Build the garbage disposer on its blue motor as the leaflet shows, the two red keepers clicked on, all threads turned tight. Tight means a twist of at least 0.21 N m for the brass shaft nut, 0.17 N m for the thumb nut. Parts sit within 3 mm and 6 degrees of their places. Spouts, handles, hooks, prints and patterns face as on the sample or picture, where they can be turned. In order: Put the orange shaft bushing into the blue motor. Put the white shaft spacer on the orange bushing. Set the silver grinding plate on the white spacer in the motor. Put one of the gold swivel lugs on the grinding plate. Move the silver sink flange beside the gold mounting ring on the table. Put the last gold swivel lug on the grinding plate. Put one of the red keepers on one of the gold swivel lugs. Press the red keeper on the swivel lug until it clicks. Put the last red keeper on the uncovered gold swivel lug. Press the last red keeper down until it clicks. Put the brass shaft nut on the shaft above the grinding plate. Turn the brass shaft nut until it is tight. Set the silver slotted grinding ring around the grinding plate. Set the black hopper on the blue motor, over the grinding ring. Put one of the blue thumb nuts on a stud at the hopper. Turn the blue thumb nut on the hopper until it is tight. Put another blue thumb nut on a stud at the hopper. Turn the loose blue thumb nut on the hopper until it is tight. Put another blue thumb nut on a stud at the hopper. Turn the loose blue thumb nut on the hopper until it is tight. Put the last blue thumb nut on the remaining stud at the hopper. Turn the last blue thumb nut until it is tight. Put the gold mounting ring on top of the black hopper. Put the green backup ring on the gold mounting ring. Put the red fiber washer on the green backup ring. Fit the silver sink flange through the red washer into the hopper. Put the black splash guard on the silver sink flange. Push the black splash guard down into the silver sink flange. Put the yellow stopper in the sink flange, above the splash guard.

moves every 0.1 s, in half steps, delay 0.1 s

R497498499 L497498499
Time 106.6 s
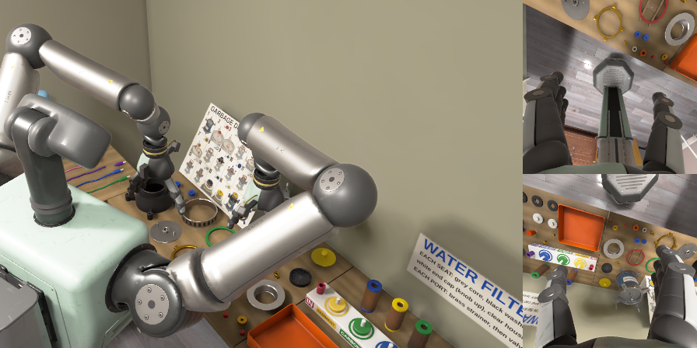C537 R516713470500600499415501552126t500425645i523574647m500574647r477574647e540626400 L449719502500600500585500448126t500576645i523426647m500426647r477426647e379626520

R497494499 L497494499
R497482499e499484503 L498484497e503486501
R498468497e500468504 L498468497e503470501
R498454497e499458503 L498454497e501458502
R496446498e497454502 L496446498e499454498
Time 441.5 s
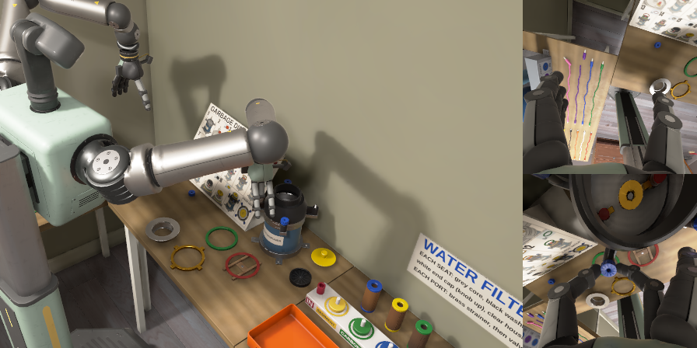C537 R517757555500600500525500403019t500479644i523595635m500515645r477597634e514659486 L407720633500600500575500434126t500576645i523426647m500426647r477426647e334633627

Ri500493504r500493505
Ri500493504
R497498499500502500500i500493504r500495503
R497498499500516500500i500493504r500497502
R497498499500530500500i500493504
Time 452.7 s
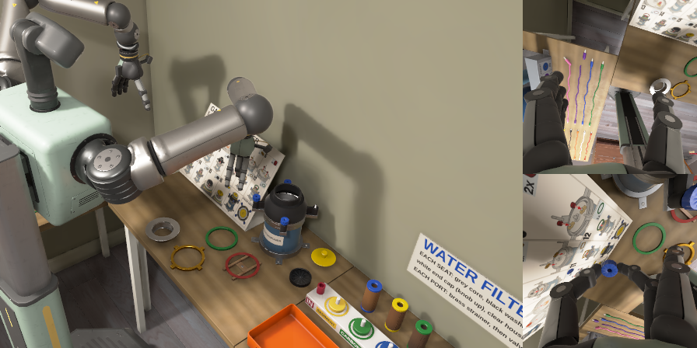C537 R506754584499600500472500404019t500480645i523587642m500517646r477581644e506659514 L407720634500600500575500434126t500576645i523426647m500426647r477426647e334632627

R576442451499524498500
R576444451500518500500
R581446448
R582454447
R583462449
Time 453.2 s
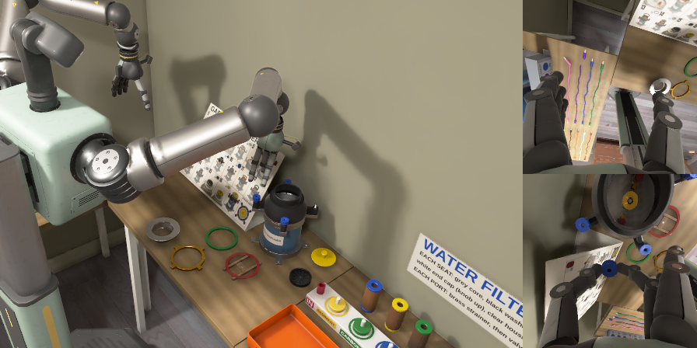C537 R527740571499600500458500409018t500480645i523587642m500517646r477581644e509652501 L407720633500600500575500434126t500576645i523426647m500426647r477426647e334632627

R588472448
R588488448e499498491
R588508448
R586528452
R577548460
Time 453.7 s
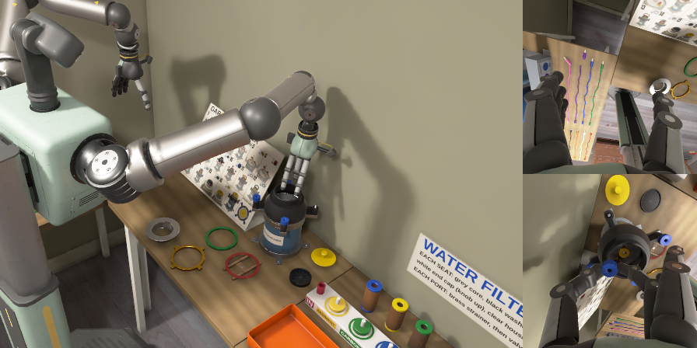C537 R554738556499600500458499409018t500480645i523587642m500517646r477581644e510653497 L407720633500600500575500434126t500576645i523426647m500426647r477426647e334632627

R565560468501502497500
R544558476
R522546486
R507528496
R499510498
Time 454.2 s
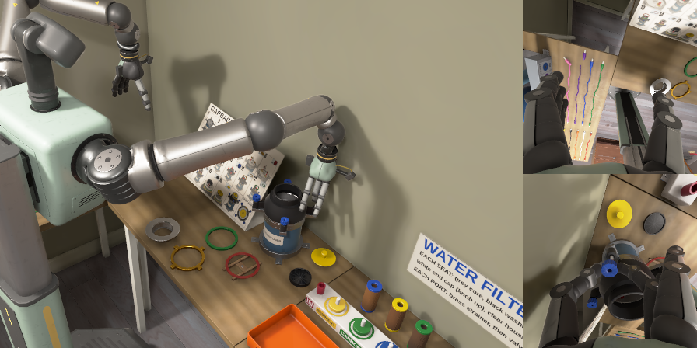C537 R565751551499600500457499410018t500480645i523587642m500517646r477581644e512661500 L408720633500600500575500434126t500576645i523426647m500426647r477426647e334632627

hold
hold
hold
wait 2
R494498499
hold
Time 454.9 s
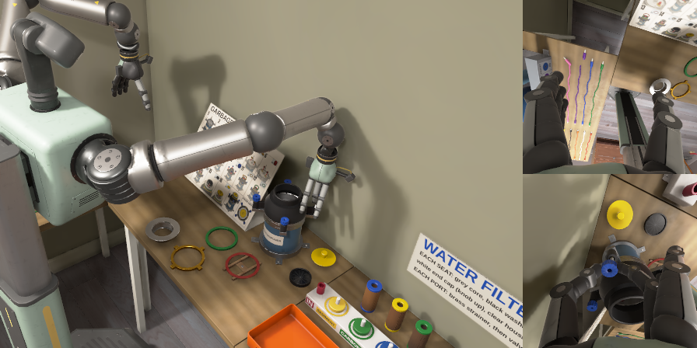C537 R565752551500600500457500410018t500480645i523587641m500517646r477581644e512661500 L407720633500600500575500434126t500576645i523426647m500426647r477426647e334632627

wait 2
R496500498
R495502496
R494506494501500502500
R494506494
R497506495501500502500
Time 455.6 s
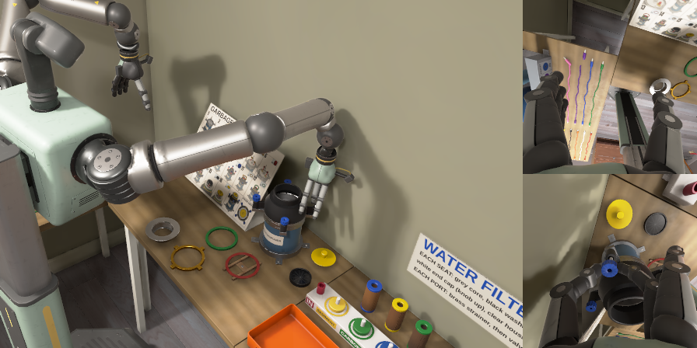C537 R564753551499600500457500410018t500480645i523587641m500517646r477581644e512662499 L407720633500600500575500434126t500576645i523426647m500426647r477426647e334632627

R498506497
R496508498
R496508498
R496508498t500509497m500488496r500499500
R496506498
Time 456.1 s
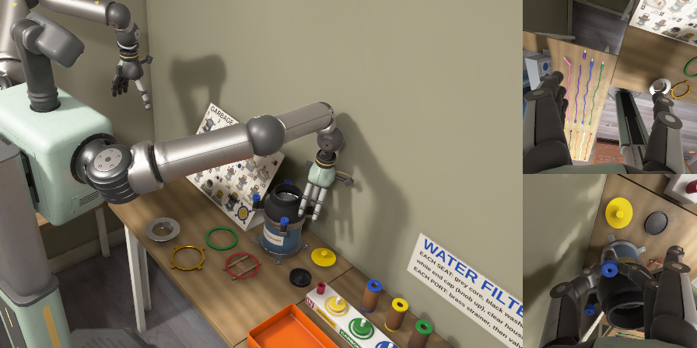C537 R564755550498600501457500410018t500480645i523587641m500517646r477581644e513663498 L407720633500600500575500434126t500576645i523426647m500426647r477426647e334632627

R496504498
Rt500508497r500498501
hold
hold
Rt500504498i500501499m500494498r500500499
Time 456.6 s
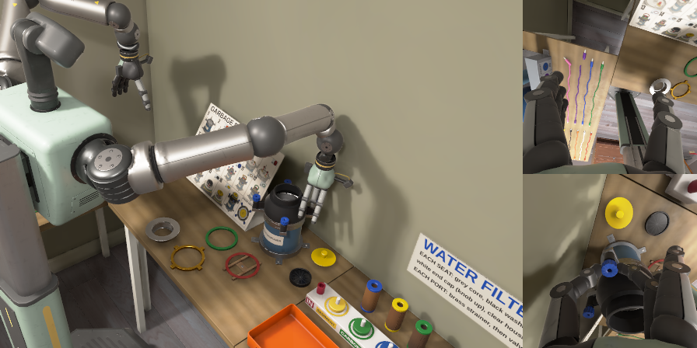C537 R564757550498600501457500410019t500480645i523587641m500517646r477578645e513664498 L407720633500600500575500434126t500576645i523426647m500426647r477426647e334632627

Rt500501500i500501500m500499500r500501499
Rt500499500m500501500
Ri500501499
Rt500499500m500501500
Ri500499501m500501500
Rt500497500i500498502m500503500
Rt500496500i500498501
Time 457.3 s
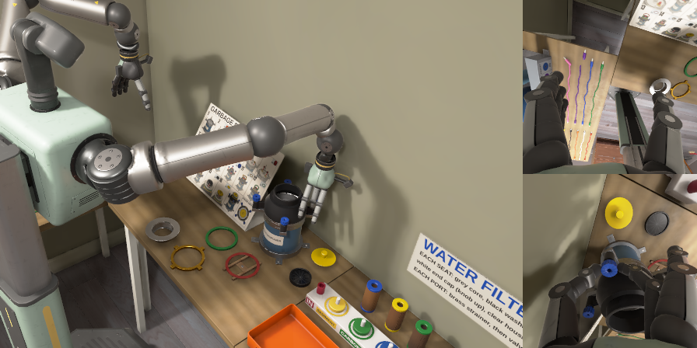C537 R564756550498600501457500410023t500478645i523587641m500519647r477578644e513664498 L407720633500600500575500434126t500576645i523426647m500426647r477426647e334632627

Rt500497500i500501500
Rt500499500i500510493m500502500r500510495
Ri500512492r500514492
Ri500513490r500517490
Ri500509493m500501500r500515490
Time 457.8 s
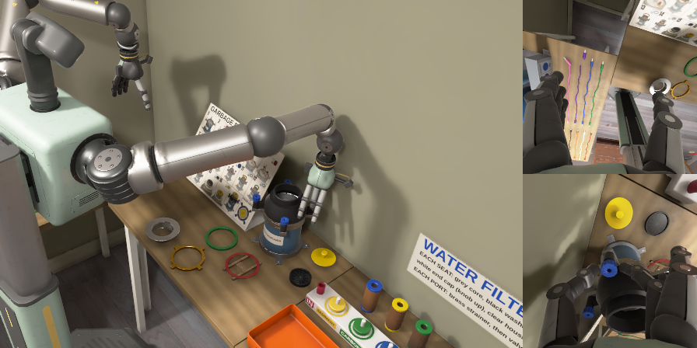C537 R564756550498600501457500410029t500475645i523592638m500522647r477586641e513664498 L407720633500600500575500434126t500576645i523426647m500426647r477426647e334632627

Rr500511492
Rr500506495
R497498499500494496500i500504497
R496498500496486486500r500502498
R494496499496480479500
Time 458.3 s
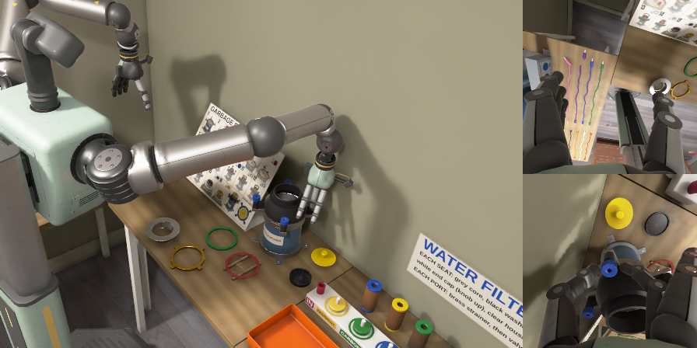C537 R564757550500600500459500409030t500475645i523601631m500523647r477601631e513663498 L407720633500600500575500434126t500576645i523426647m500426647r477426647e334632627

R493494497495478477500i500502498e503496475
R493496497495476477500
R494498499495476477500e504504481
R496498500496478476500i500503497
R494500499496478476500
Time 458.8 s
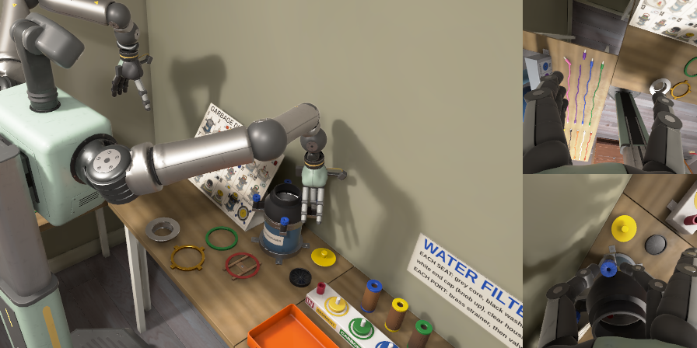C537 R563756550520598498479502402030t500475645i523601631m500523647r477601631e514662490 L407720633500600500575500434126t500576645i523426647m500426647r477426647e334632627

R494498499495478477500e502504484
R494498499495478477500e505514485
R503500498495484482500
R517500496498492489500
R519498507
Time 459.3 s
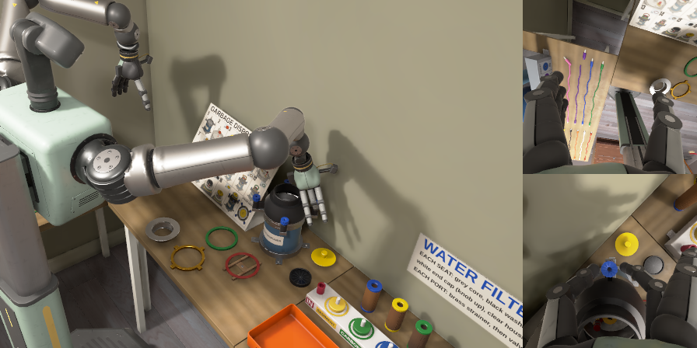C537 R563756550539592499499500400030t500475645i523601631m500523647r477601631e515663485 L407720633500600500575500434126t500576645i523426647m500426647r477426647e334632627

R509498525
R494496528
R482496509
R475496497
R468498499m500496499
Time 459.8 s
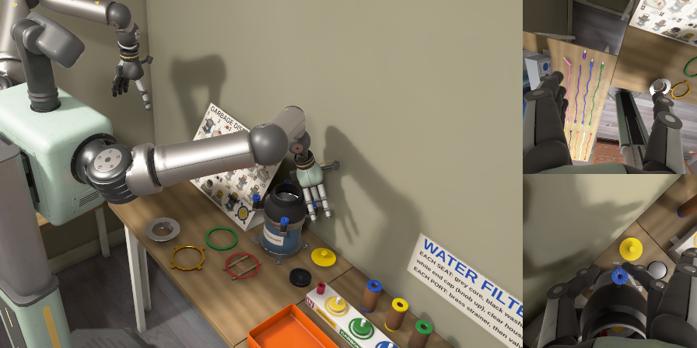C537 R566756554541591499499500400034t500475645i523601631m500526648r477601631e514663489 L408720634500600500575500434126t500576645i523426647m500426647r477426647e334632627

R468498506m500494499
R471496514m500492498
R481498496m500491498
R492498455m500490498
R505498442m500491498
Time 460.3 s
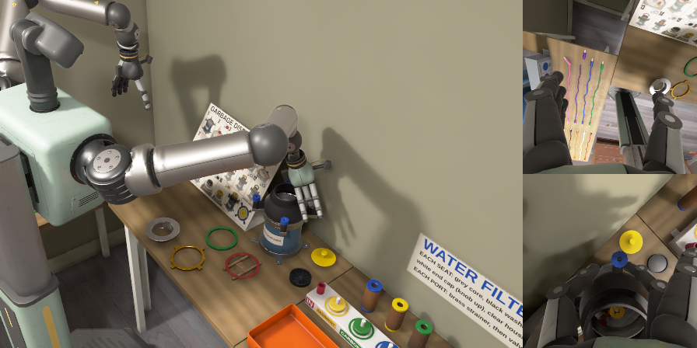C537 R559756554541591500500500400033t500475645i523601631m500526647r477601631e514663487 L407720633500600500575500434126t500576645i523426647m500426647r477426647e334632627

R513498468m500499500
R520498494m500503500
R528500496t500504499m500504501
R530500490t500506499
R526500481t500507498
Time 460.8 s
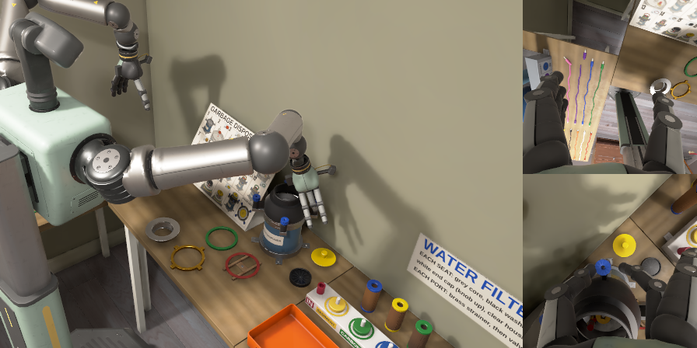C537 R563756548540591500500500400033t500471646i523601631m500521646r477601631e515663481 L407720634500600500575500434126t500576645i523426647m500426647r477426647e334632627

R514500500500500500500t500508498
R501498542t500509498
R486498556
R477498531t500501500
R474498505t500498501
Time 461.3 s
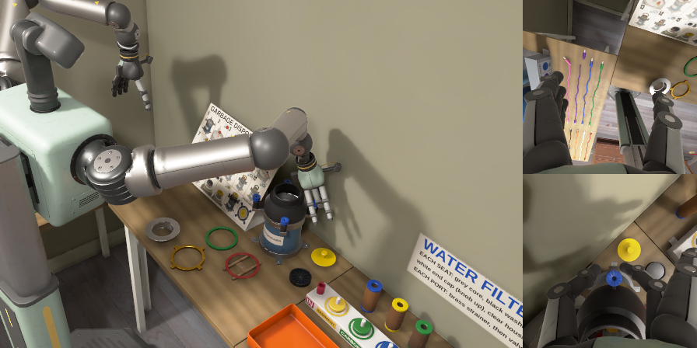C537 R566756553540592500500500400027t500478644i523601631m500523647r477601631e515664488 L408720633500600500575500434126t500576645i523426647m500426647r477426647e334632627

R470498498t500497501m500496499
R471498502m500493498
R473496513m500492498
R481496496m500491498
R491496456m500490498
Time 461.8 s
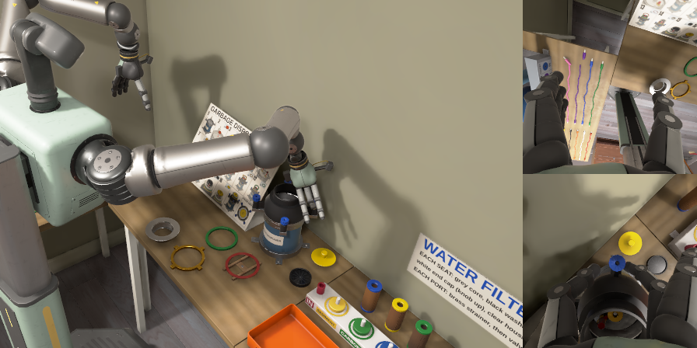C537 R560757554541591500500500400034t500476645i523601631m500528648r477601631e515663488 L408720633500600500575500434126t500576645i523426647m500426647r477426647e334632627

R505498445m500492498
R515498469m500499500
R523498495m500503501
R529500498t500503499
R530500490t500505499
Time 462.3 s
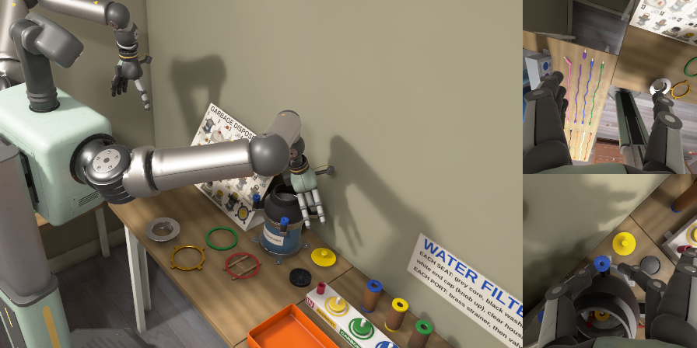C537 R561756548540592501501500400031t500471646i523601631m500520646r477601631e515664481 L407720633500600500575500434126t500576645i523426647m500426647r477426647e334632627

R526500481t500506498
R514500500t500507498m500501500
R500498540t500508498
R488498555e495496565
R479498530t500501500e496492534
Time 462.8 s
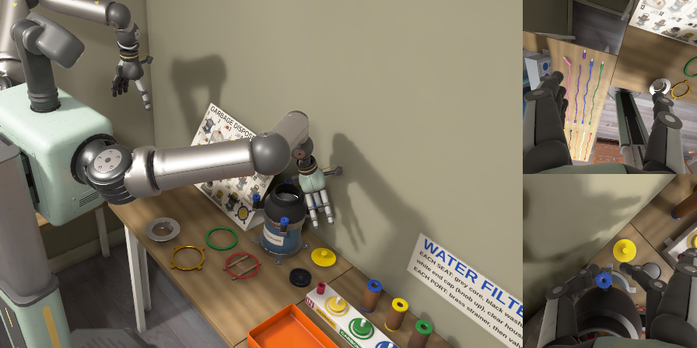C537 R567757550540592500500500400028t500476644i523601631m500522647r477601631e515665485 L408720633500600500575500434126t500576645i523426647m500426647r477426647e334632627

R481496503t500498501
Rm500496499
Rm500494499
Rm500493498
Rm500493498
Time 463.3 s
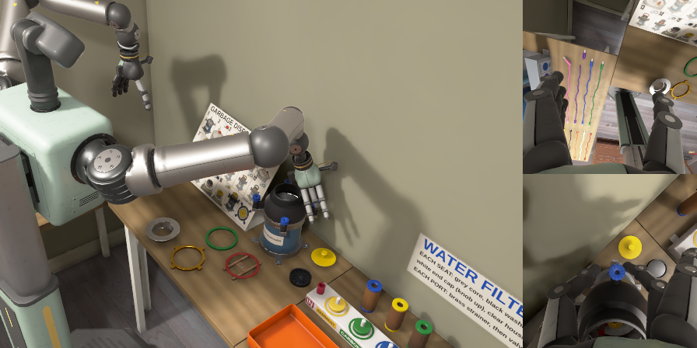C537 R564756553541591500500500400033t500477645i523601631m500527648r477601631e515663488 L408720633500600500575500434126t500576645i523426647m500426647r477426647e334632627

R488498503m500492498
R479498504m500491498
R472496508m500490497
R471496514m500489497
R479496497m500488497
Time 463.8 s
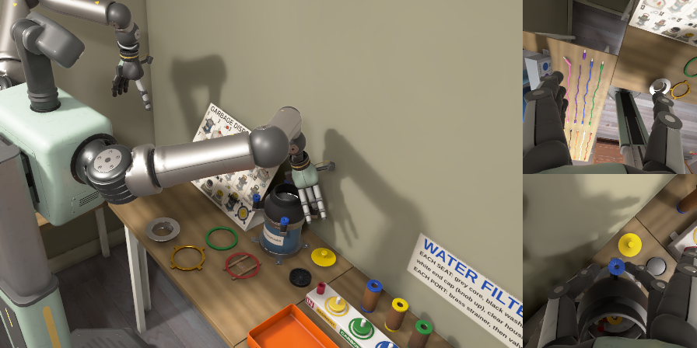C537 R561757553541591500500500400034t500476645i523601631m500528648r477601631e515663488 L408720633500600500575500434126t500576645i523426647m500426647r477426647e334632627

R492498455m500487497
R506498444m500490497
R515498469m500501500
R522498493m500506502
R528500496t500503499m500507502
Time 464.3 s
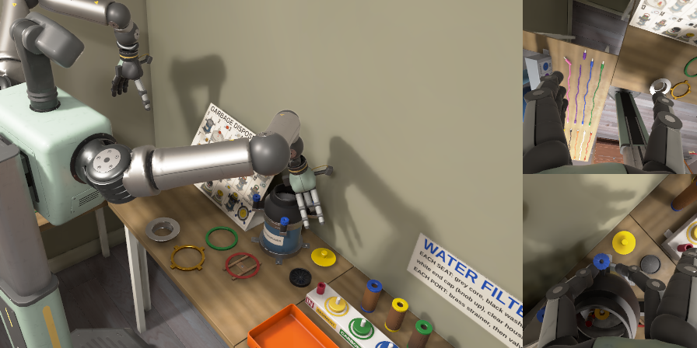C537 R560756547540592501501501400025t500473646i523601631m500515644r477601630e515663480 L407720633500600500575500434126t500576645i523426647m500426647r477426647e334632627

R530500490
R526500481t500506498
R516500499t500507498
R500498540t500508498
R486498556
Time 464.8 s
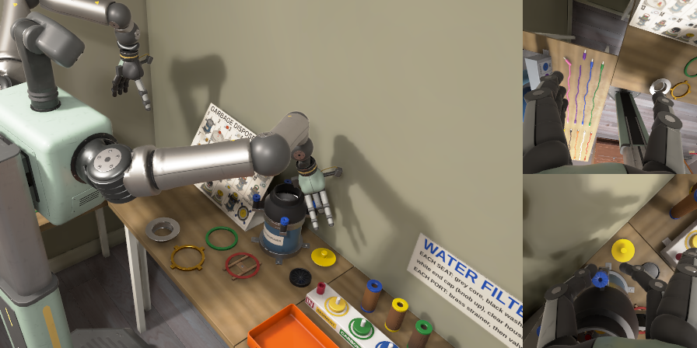C537 R567757547540592500500500400031t500473645i523601630m500522646r477601630e515664481 L408720633500600500575500434126t500576645i523426647m500426647r477426647e334632627

R479498530t500501500
R474496505t500498501
R470498498
R469498503m500494499
R473496513m500492498
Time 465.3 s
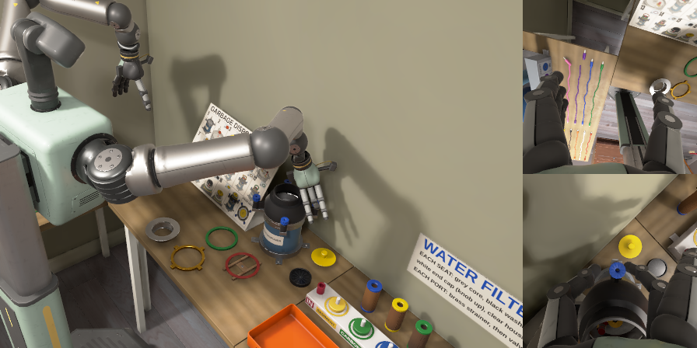C537 R563757553541591500500500400034t500477645i523601630m500528647r477601630e515664487 L408720633500600500575500434126t500576645i523426647m500426647r477426647e334632627

R481496496m500491498
R491496456m500490498
R505496442m500491499
R514498467m500499500
R522498493m500503501e499496513
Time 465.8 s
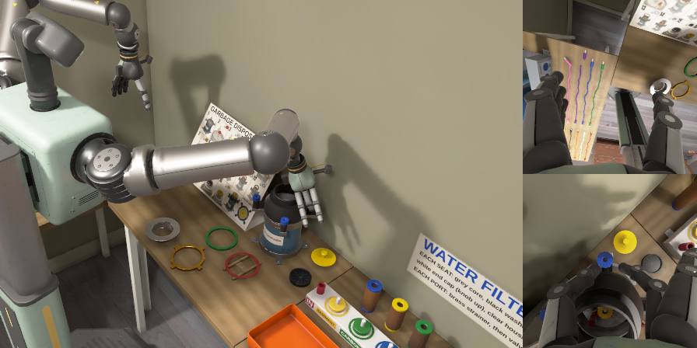C537 R560756548540591500500500400026t500475645i523601630m500519646r477601630e515664480 L407720634500600500575500434126t500576645i523426647m500426647r477426647e334632627

R529500498
R531500492t500505499
R527502483t500507498
R516500499
R500498540t500508498
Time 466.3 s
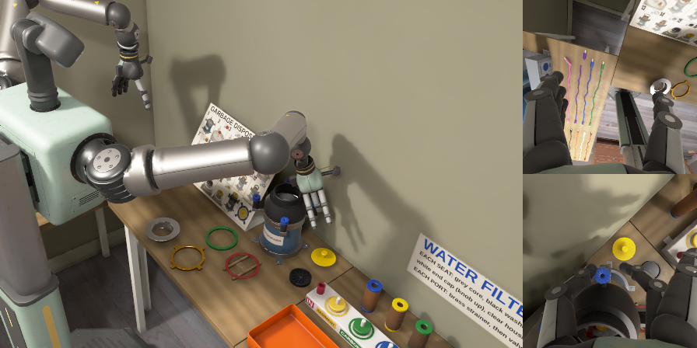C537 R566757547540592500500500400033t500471646i523601630m500522647r477601630e515664481 L407720634500600500575500434126t500576645i523426647m500426647r477426647e334632627

R486498556
R479498530t500501500
R476498504t500498501
R470498498m500496499
R469498503m500494498
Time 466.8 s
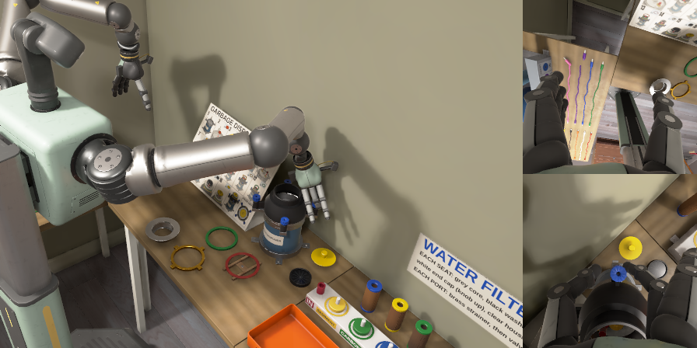C537 R564757553541591499500499400032t500478644i523602630m500528648r477601630e515664488 L408720634500600500575500434126t500576645i523426647m500426647r477426647e334632627

R473496513m500492498
R481496496m500491498
R491496456m500490498
R504496443m500492498
R514498467m500499500
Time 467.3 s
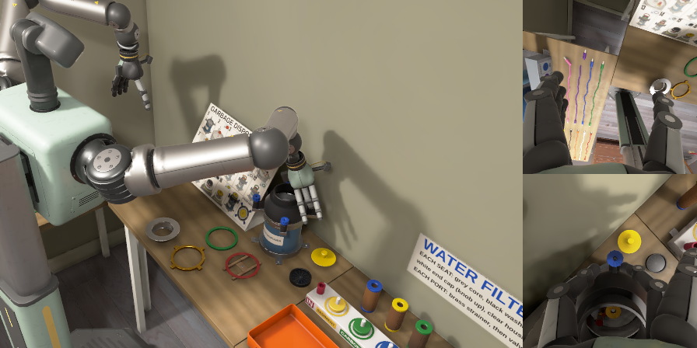C537 R559757551541591500500500400027t500476645i523602630m500521646r477601630e515664484 L407720634500600500575500434126t500576645i523426647m500426647r477426647e334632627

R523498495m500503501
R529500498
R530500490t500505499
R526500481t500506498
R516500499t500507498m500501500
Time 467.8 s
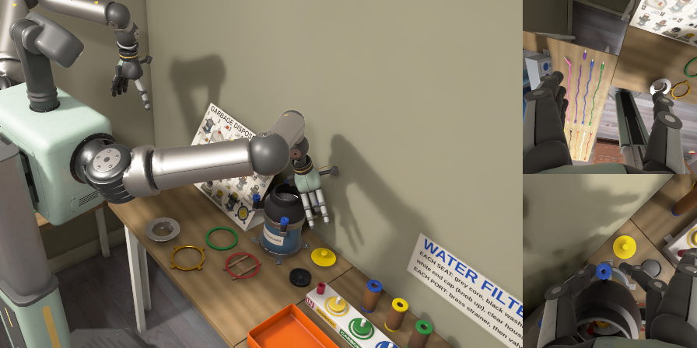C537 R564757548540591500500500400033t500471646i523602630m500522647r477601630e515664481 L407720634500600500575500434126t500576645i523426647m500426647r477426647e334632627

R503500541t500508498
R488498555t500507498
R477496531t500501500
R479498501t500498501
R485498495m500496499e498494501
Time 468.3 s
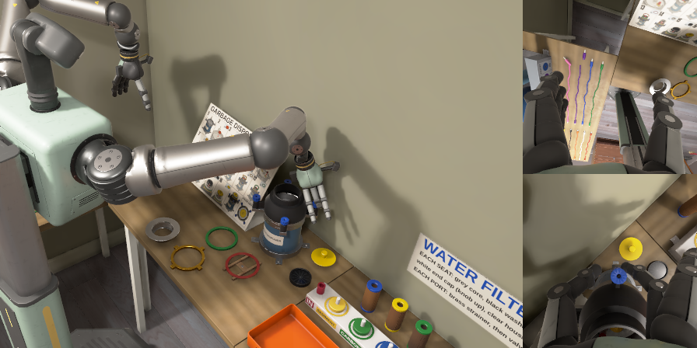C537 R565757554541591500500500400030t500478644i523602630m500526648r477601630e515665488 L408720634500600500575500434126t500576645i523426647m500426647r477426647e334632627

Rm500494499
Rm500493498
Rm500493498
Rm500492498
R486496504m500491498
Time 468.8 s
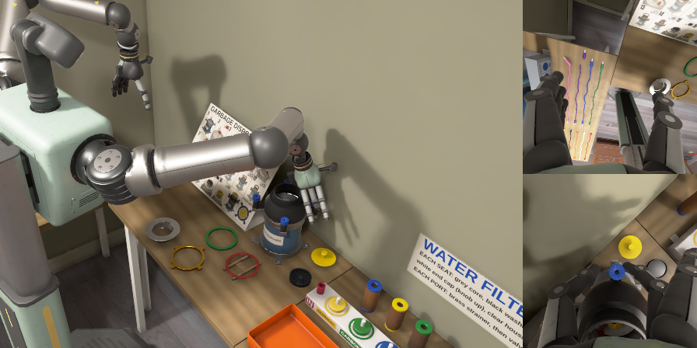C537 R564757553541591500500500400033t500476645i523602630m500527648r477601630e515664487 L408720633500600500575500434126t500576645i523426647m500426647r477426647e334632627

R476496504
R470496510m500490497
R474496515m500488497
R482496488m500488496
R495496448m500488497
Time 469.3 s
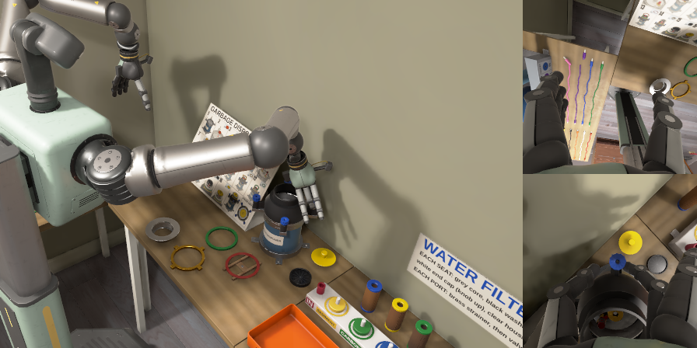C537 R560757554540591500500500400033t500476645i523602630m500526647r477601630e515664488 L407720633500600500575500434126t500576645i523426647m500426647r477426647e334632627

R510498449m500492498
R518500476m500503501
R526498495m500507502
R530500495
R530500488t500505498
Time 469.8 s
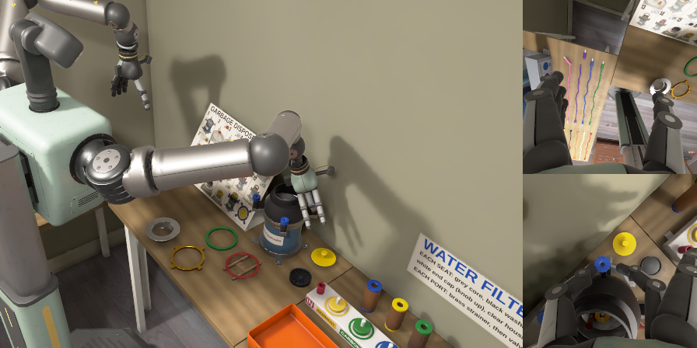C537 R562757548540592501501501400029t500471646i523602630m500518645r477601630e515664481 L407720633500600500575500434126t500576645i523426647m500426647r477426647e334632627

R524500482t500506498
R511500510t500507498
R495500551t500507498
R483498551t500505499
R476496522t500500501
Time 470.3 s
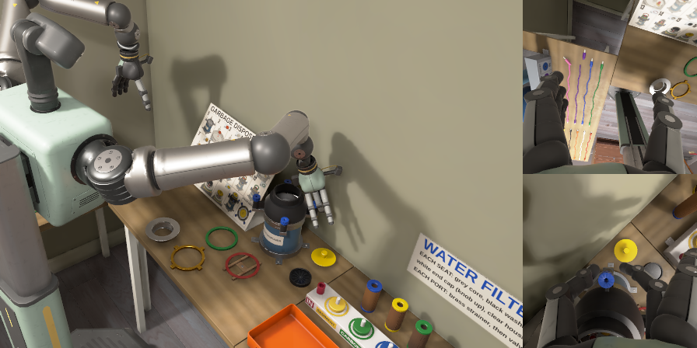C537 R567757551540592500500500400028t500476644i523602630m500522646r477601630e515665486 L408720633500600500575500434126t500576645i523426647m500426647r477426647e334632627

R474498500t500498501
R470498498m500495499
R470496505m500493498
R474496512m500492498
R483498485m500491498e500494488
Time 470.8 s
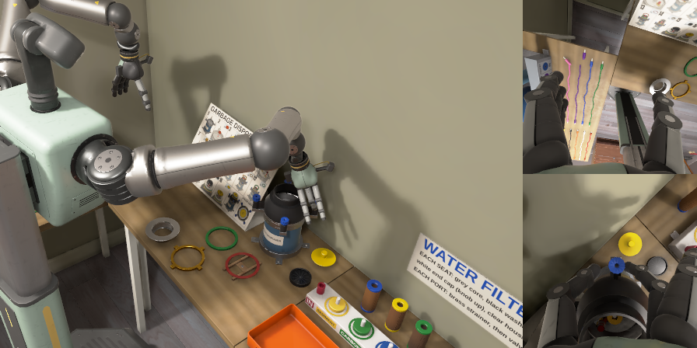C537 R561757553541591500500500400034t500476645i523602630m500528648r477601630e515664487 L408720633500600500575500434126t500576645i523426647m500426647r477426647e334632627

R494498447m500490498
R509496447m500495499
R518498479m500501500
R527498497i500501499m500503501
R531500497t500504499
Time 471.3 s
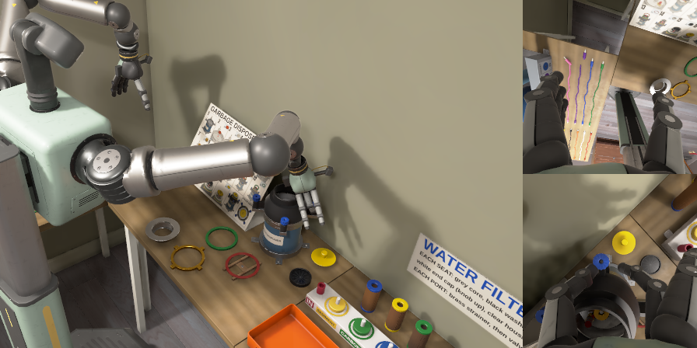C537 R560757547540592501501501400030t500472646i523602630m500520646r477601630e515664480 L407720633500600500575500434126t500576645i523426647m500426647r477426647e334632627

R527500487t500506499
R522500483
R511498510t500507498i500502498
R496498550t500508498
R483498551t500505499
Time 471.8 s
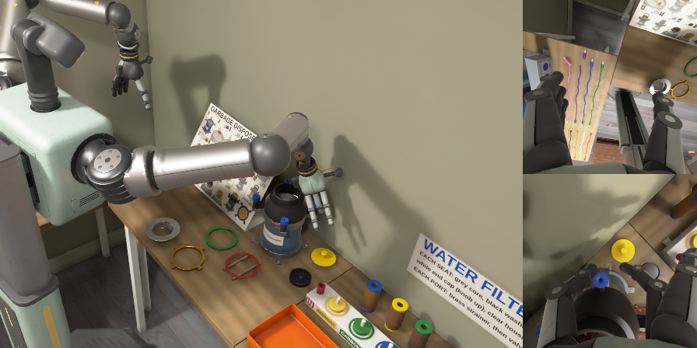C537 R567757547540592500500500400031t500474645i523601630m500522647r477601630e515664482 L408720633500600500575500434126t500576645i523426647m500426647r477426647e334632627

R477500520t500500501
R474498500t500498501
R470498498
R471498507m500494499
R475496513m500492498
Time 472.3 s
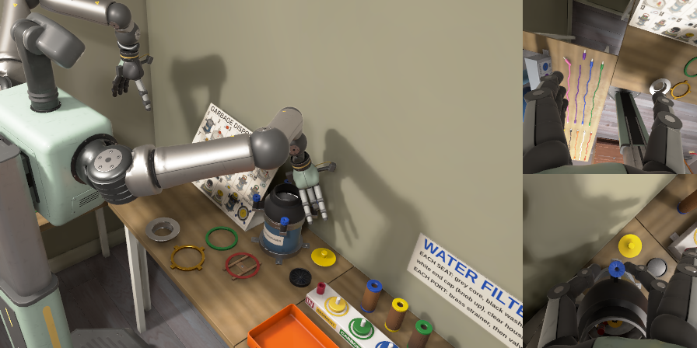C537 R562757553541591500500500400033t500477645i523601631m500528648r477601630e515664487 L408720633500600500575500434126t500576645i523426647m500426647r477426647e334632627

R484496486m500491498
R494496447m500490498
R507498448m500494499
R516498478m500501500
R526498495
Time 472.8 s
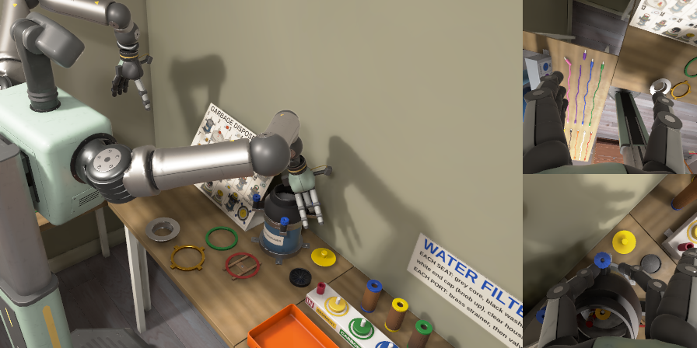C537 R560757547540591500500500400027t500475645i523601631m500519646r477601630e515665480 L407720634500600500575500434126t500576645i523426647m500426647r477426647e334632627

R531500497m500503501
R530502488t500506498
R524500482
R510500512t500507498m500501500e498496534
R495500555t500507498
